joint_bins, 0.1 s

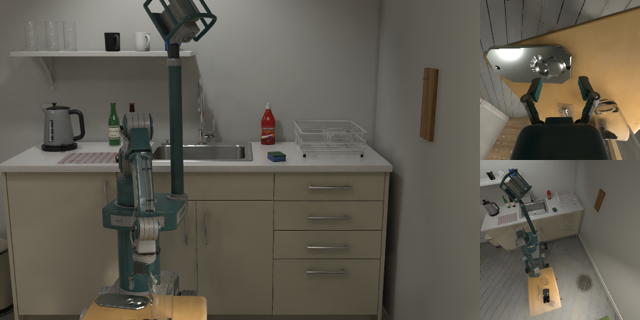R joints -20 55 92 -10 36 35, 536 165 49, 0 -11 -99, 11 99 -11, 56. Base. Camera 2126 636 810, -97 -10 -21, -10 99 0

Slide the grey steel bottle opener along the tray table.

128 128 128 128 128 128 203 128 128 128
